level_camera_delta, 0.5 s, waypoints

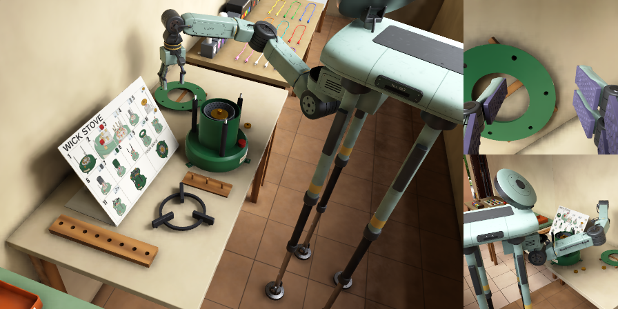R -155 801 1284, 0 100 0, -84 0 -53, 68. Base. Camera 959, 7 67 74, 99 -10 0

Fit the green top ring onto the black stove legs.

R450573573500498500500 B500500500
